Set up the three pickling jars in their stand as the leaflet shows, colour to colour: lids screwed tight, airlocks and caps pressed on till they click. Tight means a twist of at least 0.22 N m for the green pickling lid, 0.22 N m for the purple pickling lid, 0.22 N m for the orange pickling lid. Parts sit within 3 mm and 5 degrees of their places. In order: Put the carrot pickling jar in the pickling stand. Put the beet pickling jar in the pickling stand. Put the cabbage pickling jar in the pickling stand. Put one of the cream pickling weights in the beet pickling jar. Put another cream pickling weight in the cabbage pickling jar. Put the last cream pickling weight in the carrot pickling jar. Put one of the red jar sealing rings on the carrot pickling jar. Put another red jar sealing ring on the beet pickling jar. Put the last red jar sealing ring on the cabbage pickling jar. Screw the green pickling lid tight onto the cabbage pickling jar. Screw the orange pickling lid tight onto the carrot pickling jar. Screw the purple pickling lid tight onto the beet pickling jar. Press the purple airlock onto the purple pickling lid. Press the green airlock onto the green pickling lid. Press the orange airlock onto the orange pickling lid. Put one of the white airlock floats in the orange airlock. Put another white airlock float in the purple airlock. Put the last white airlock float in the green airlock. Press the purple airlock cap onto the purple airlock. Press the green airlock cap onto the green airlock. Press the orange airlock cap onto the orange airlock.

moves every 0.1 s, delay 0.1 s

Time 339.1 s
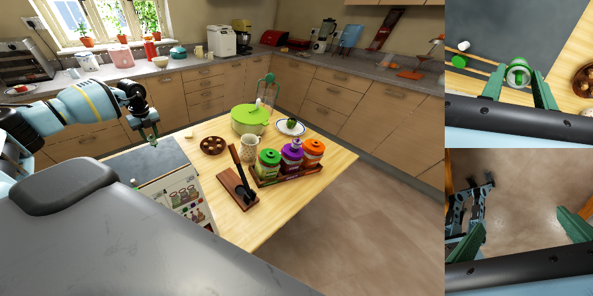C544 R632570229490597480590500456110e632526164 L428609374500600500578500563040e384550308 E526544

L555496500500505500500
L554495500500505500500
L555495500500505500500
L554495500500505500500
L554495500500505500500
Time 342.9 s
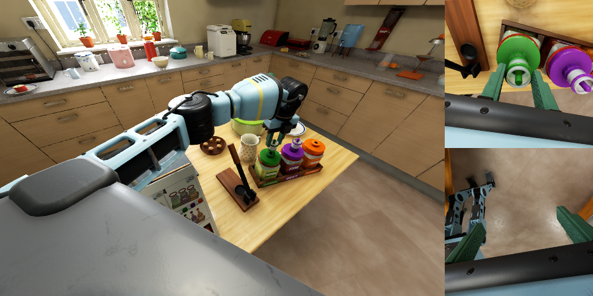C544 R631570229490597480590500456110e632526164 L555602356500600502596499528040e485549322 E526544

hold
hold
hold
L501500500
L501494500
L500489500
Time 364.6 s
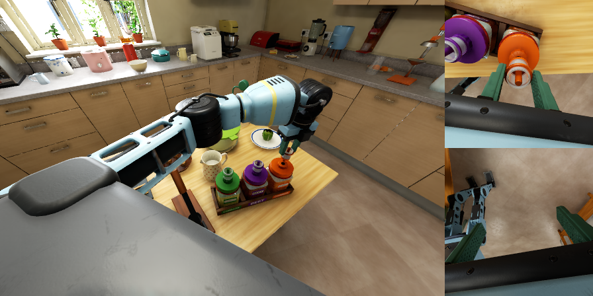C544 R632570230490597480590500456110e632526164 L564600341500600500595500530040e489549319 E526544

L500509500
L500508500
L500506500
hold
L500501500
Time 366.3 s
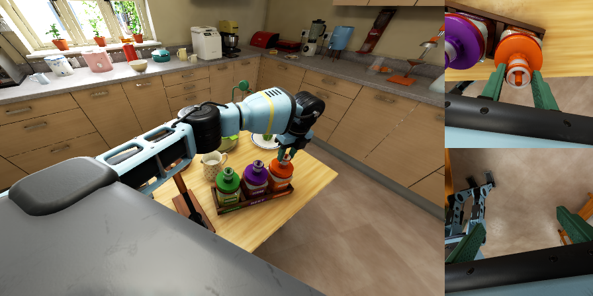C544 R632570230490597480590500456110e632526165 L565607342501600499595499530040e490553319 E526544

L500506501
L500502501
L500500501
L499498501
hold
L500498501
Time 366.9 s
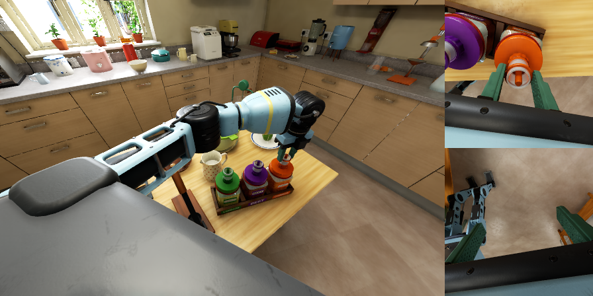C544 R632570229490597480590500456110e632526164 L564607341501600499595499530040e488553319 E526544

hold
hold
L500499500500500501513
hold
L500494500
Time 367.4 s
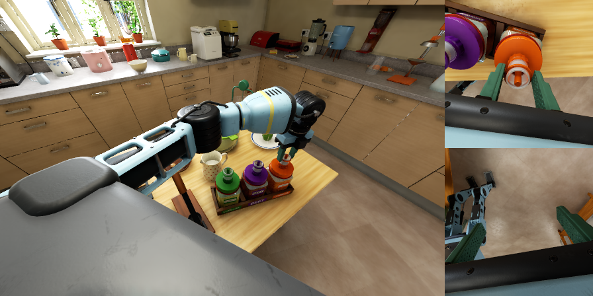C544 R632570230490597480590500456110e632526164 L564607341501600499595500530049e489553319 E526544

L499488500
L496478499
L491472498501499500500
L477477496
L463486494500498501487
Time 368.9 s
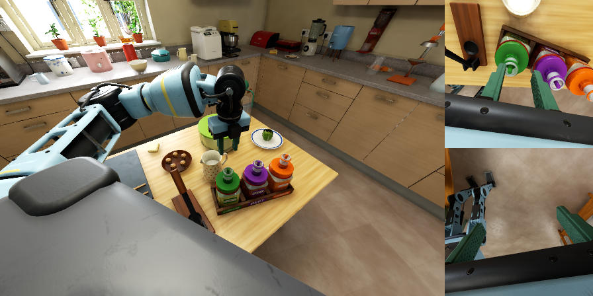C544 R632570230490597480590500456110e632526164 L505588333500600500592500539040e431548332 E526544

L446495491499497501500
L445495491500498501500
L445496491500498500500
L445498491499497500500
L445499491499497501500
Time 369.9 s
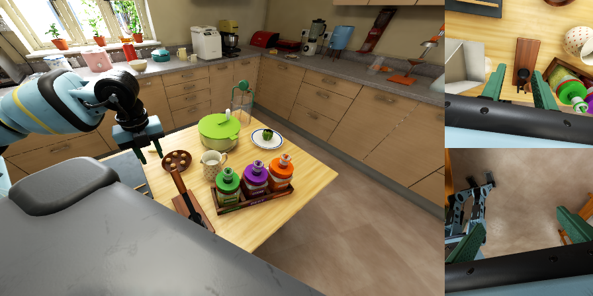C544 R632570230490597480590500456110e632526164 L446589324501600500588499548040e376546299 E526544

L450521492500498500500
L451524492500497500500e480491447
L452526492500497500500e486493452
L452526493500497500500e489493454
L452526493e493491459
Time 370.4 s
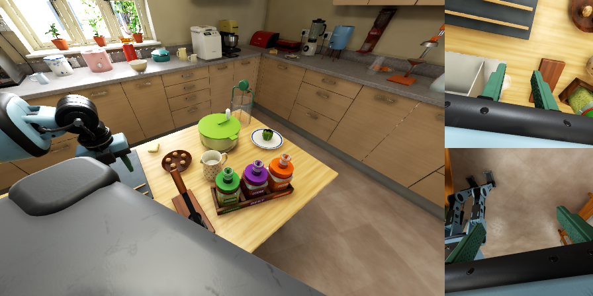C544 R632570230490597480590500456110e632526165 L419601320501600500586500552040e363541270 E526544

L452528492500498501500e496492464
L453527493500497501500
L453527493500497500500
L453526493501497500500
L453527492501497501500e500499482
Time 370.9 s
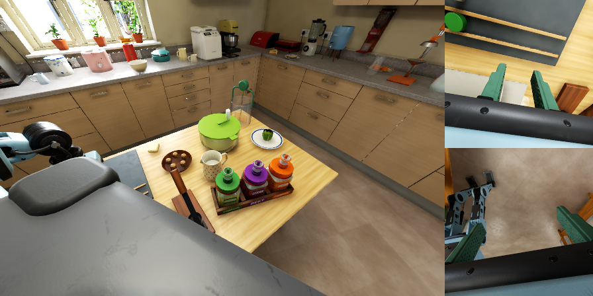C544 R632570230490597480590500456110e632526164 L393616316501600499583500555040e360537251 E526544

L453527492500497501500e500502487
L453526492500498500500e500502491
L454526493500498500500e500503495
L456525493501497501500e500505498
L463522494e500506500
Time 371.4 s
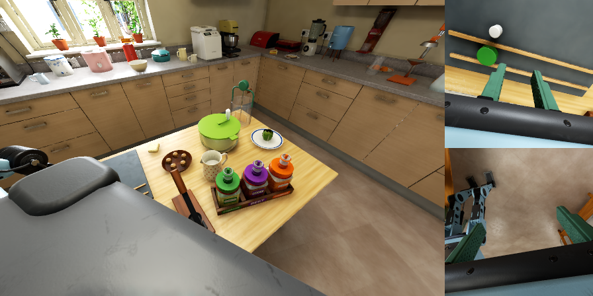C544 R632570230490597480590500456110e632526164 L368631313500600500581500559040e360537245 E526544

L470517495500498500500
L480511497500499500500
L488507498
L494503499
hold
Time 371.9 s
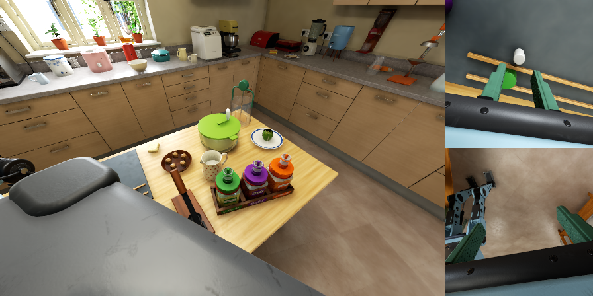C544 R632570229490597480590500456110e632526164 L356638310500600500579500561040e360540245 E526544

hold
L498505502
L496510504
L496516505
L497519504
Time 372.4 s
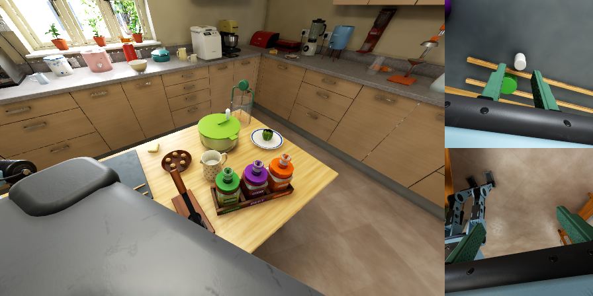C544 R632570229490597480590500456110e632526164 L354641311500600500579500561040e360541247 E526544

L498516502
L499511501
hold
hold
L500500500
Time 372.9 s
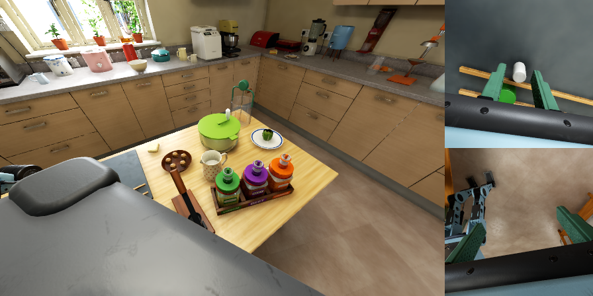C544 R632570229490597480590500456110e632526164 L354647312500600500579500561040e360543252 E526544

L500500500500500500473
hold
hold
hold
hold
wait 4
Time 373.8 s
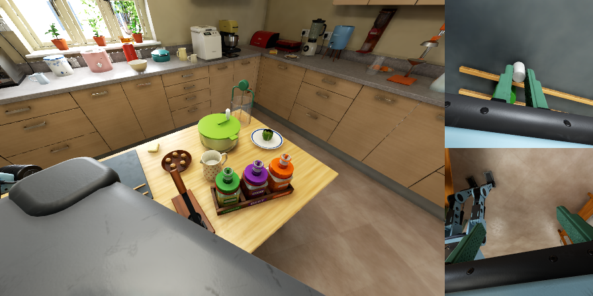C544 R632570229490597480590500456110e632526164 L354647312500600500579500561019e360543252 E526544

L500500500500500500493
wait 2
L500494500
L501486500e500497490
L505475500e500494486
L512468502e500490485
L526468504500501500500e501489489
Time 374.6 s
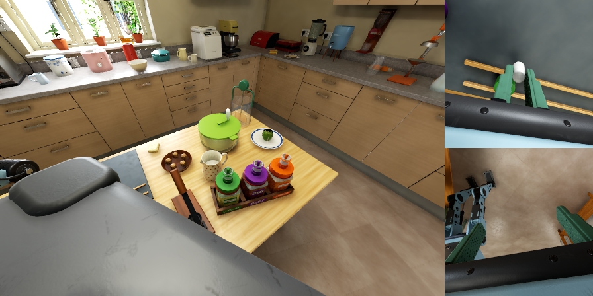C544 R632570230490597480590500456110e632526164 L355639313500600500579500561019e360542248 E526544

L539471506500502500500e501490495
L545473507499503500500e501493499
L547473507e500495503
L548474507500502499500e500497506
L548473507500503499500e500499509
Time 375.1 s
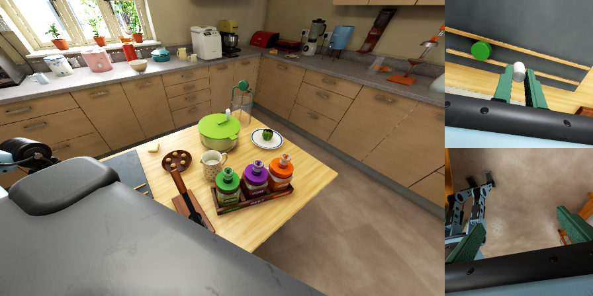C544 R632570230490597480590500456110e632526165 L377624316499600500581500558019e360537246 E526544

L548473507499503499500e500501514
L548473508499503500500e499503517
L547473508500503500500e500505522
L547473507e501506526
L548473507499502499500
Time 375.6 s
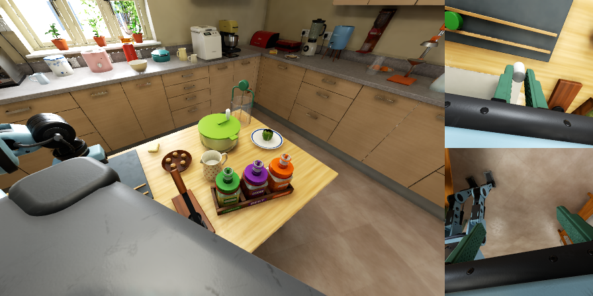C544 R632570230490597480590500456110e632526164 L403609319499600500584500554019e360538254 E526544

L548473507499503499500
L549473507500503500500
L548473507500503500500
L548474507499503500500
L548475507499503499500
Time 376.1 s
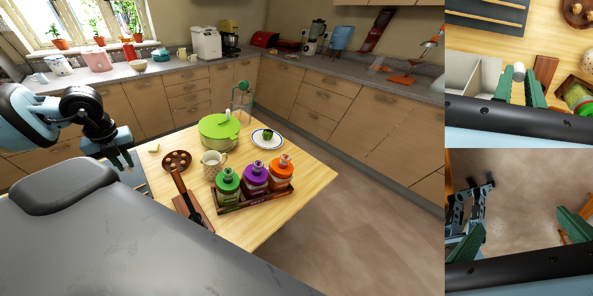C544 R632570230490597480590500456110e632526164 L429594323500600500587500550019e364542275 E526544

L549476508
L550478508500502500500
L552482507500503500500e540503553
L553486508500503500500e542501548
L553492508500503500500
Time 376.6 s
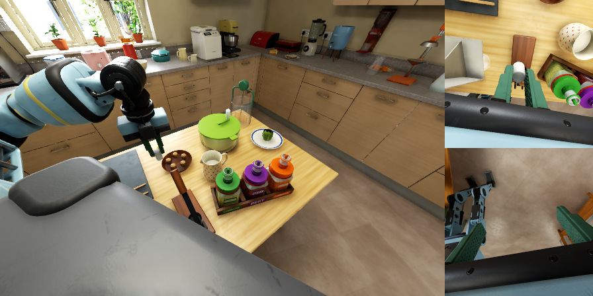C544 R632570230490597480590500456110e632526164 L456582326500600500589500546019e380546304 E526544

L554499508500503500500
L554502508
L555504508500502499500e548497527
L555505508500503499500e548491522
L554505509501503500500e550493519
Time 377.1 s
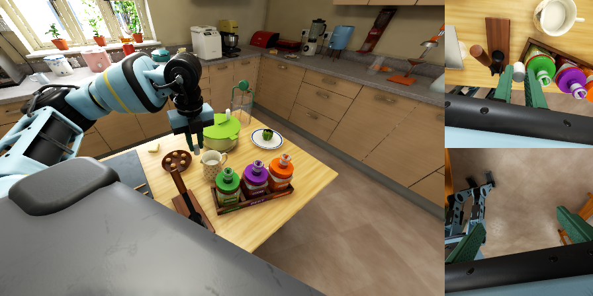C544 R632570230490597480590500456110e632526164 L486582330500600499591501542019e407546325 E526544

L554506509501503500500
L555507509
L554507508500502499500
L553508508500503499500
L553508508501503499500
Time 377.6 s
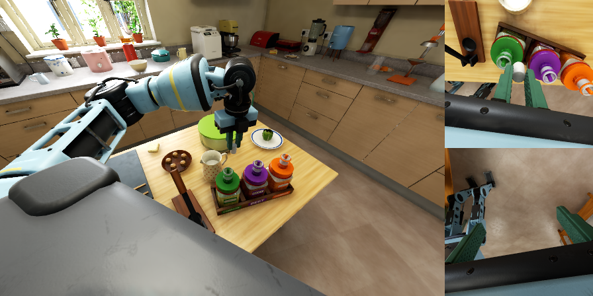C544 R632570230490597480590500456110e632526164 L516585334499600499593501537019e436545333 E526544

L554507509501503499500
L554507509
L554507509501502499500
L553507509501503499500
L550506509
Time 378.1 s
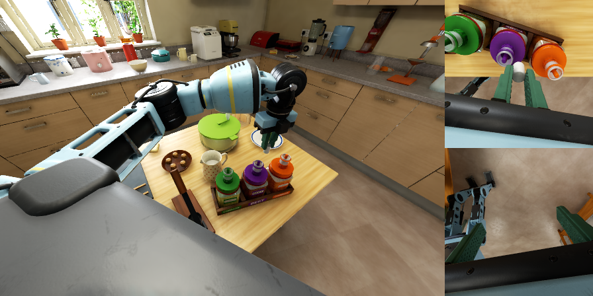C544 R632570230490597480590500456110e632526164 L545589338499600500594501533019e465545330 E526544

L543506508500502499500
L534506507501502499500
L522506505
L511505503
L504503503
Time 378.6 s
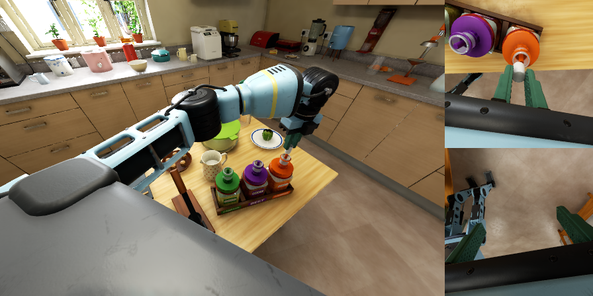C544 R632570230490597480590500456110e632526164 L564592340500600500595500530019e488544320 E526544

hold
hold
hold
L500505501
L500510501
L499513500
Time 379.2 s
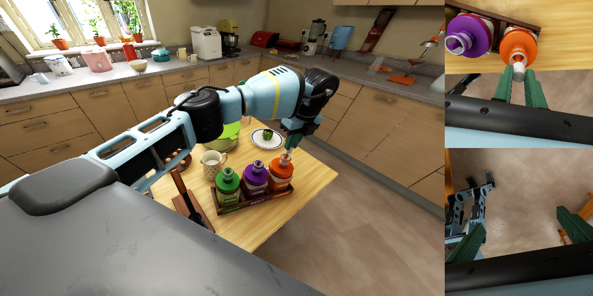C544 R632570230490597480590500456110e632526164 L564593341500600500595500530019e490545319 E526544

L499514500
L500514500
L500514500
L500512500
L500509500
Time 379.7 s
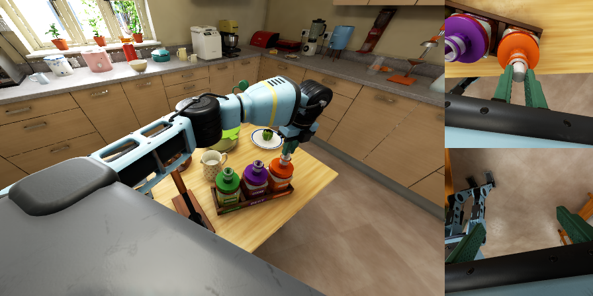C544 R632570230490597480590500456110e632526164 L564600341500600500595500530019e489549319 E526544

L500504500
hold
hold
L500500500500500500513
hold
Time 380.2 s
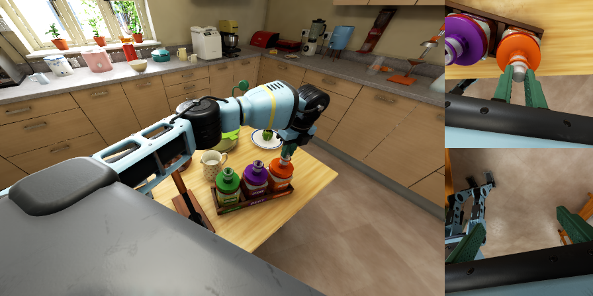C544 R632570230490597480590500456110e632526164 L564603341500600500595500530019e489550319 E526544

hold
hold
L500497500500500500508
L500492500
L501486500
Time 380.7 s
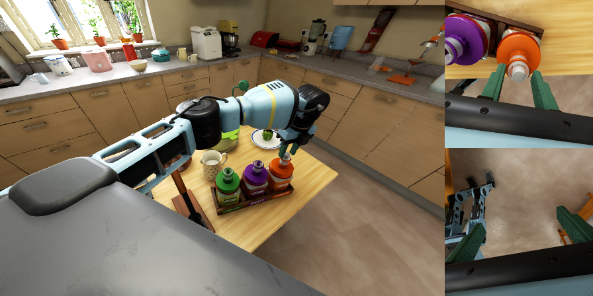C544 R632570230490597480590500456110e632526164 L564602341500600500595500530040e489550319 E526544

L501480500
L500480500
L500485500
L500492500
hold
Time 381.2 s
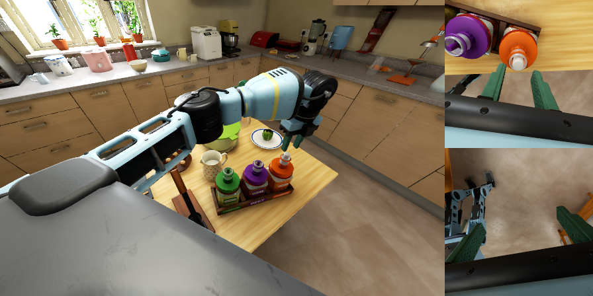C544 R632570230490597480590500456110e632526164 L564593341500600500595500530040e490545319 E526544

hold
hold
B498502503
B492509511
B484517522
B478524530
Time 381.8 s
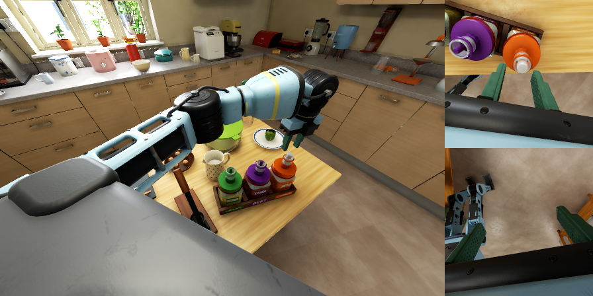C544 R631571230490597480590500456110e631526163 L564593341500600500595500530040e490545319 E526544

L495498500 B475526533
B477524530
B483518523
B492509512
hold
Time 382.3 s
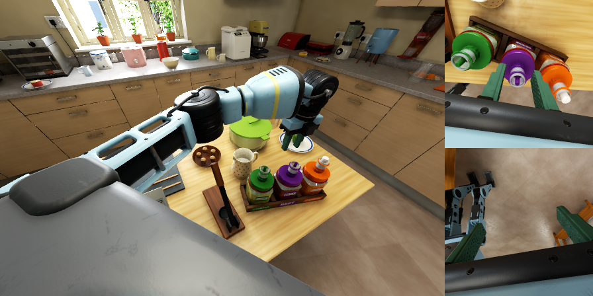C544 R632569230491597480590499456110e633526164 L565593341501600500595499530040e492545319 E526544

hold
hold
hold
hold
hold
